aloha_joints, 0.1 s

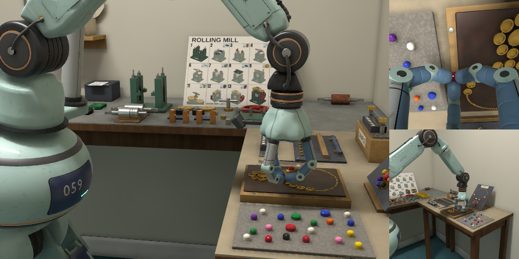R joints -6 36 95 -1 41 -62, 508 55 42, 0 0 -100, 36 93 0, 6, tips 0 -12 132, 9 5 132, -9 5 132. Torso joints 253. Camera 682 -789 367, -38 89 -25, 92 39 -1
[-0.103, 0.620, 1.660, -0.025, 0.709, -1.082, 0.04, 0.000, -0.012, 0.132, 0.009, 0.005, 0.132, -0.009, 0.005, 0.132, 0.253]

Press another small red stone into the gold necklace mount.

[-0.191, 0.619, 1.664, -0.044, 0.710, -0.981, 0.00, 0.000, -0.004, 0.127, 0.000, -0.001, 0.125, 0.000, 0.000, 0.125, 0.253]
